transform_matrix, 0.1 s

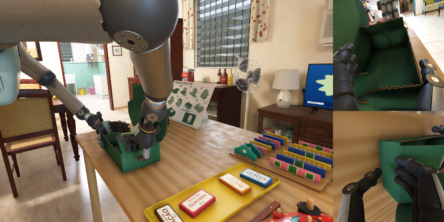R 433 -144 85, -1 57 -82, -1 82 57, 24, tips 0 -22 145, 23 21 147, 0 20 147, -23 18 147. L 434 88 78, 13 -98 -12, -94 -8 -33, 126, tips 0 73 145, 23 -72 147, 0 -71 147, -23 -71 147. Base. Camera 151 -751 411, 55 80 -25, 82 -58 -4
right matrix: -1.000 -0.006 -0.013 0.433 -0.012 0.819 0.573 -0.144 0.007 0.573 -0.819 0.085; gripper: 0.024; thumb: 0.000 -0.022 0.145; index: 0.023 0.021 0.147; middle: 0.000 0.020 0.147; ring: -0.023 0.018 0.147
left matrix: -0.310 -0.942 0.129 0.434 -0.151 -0.085 -0.985 0.088 0.938 -0.325 -0.116 0.078; gripper: 0.126; thumb: 0.000 0.073 0.145; index: 0.023 -0.072 0.147; middle: 0.000 -0.071 0.147; ring: -0.023 -0.071 0.147
base: 0.000 0.000 0.000

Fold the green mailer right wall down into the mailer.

right matrix: -1.000 0.017 0.000 0.432 0.014 0.812 0.583 -0.143 0.010 0.583 -0.812 0.084; gripper: 0.031; index: 0.023 0.025 0.148; middle: 0.000 0.028 0.148; ring: -0.023 0.030 0.149
left matrix: -0.253 -0.960 0.119 0.432 -0.146 -0.084 -0.986 0.088 0.956 -0.267 -0.119 0.069; gripper: 0.125; thumb: 0.000 0.071 0.146; index: 0.023 -0.072 0.146; middle: 0.000 -0.072 0.147; ring: -0.023 -0.054 0.151
